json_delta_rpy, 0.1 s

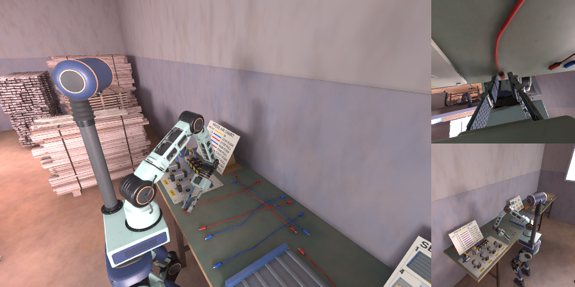R 265 116 28, -71 -29 -64, 38 -93 0, 28. Base. Camera -15 -695 818, 45 78 -43, 86 -50 -2

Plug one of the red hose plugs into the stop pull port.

{"arm": {"position": {"x": -0.9, "y": 0.2, "z": -1.1}}}
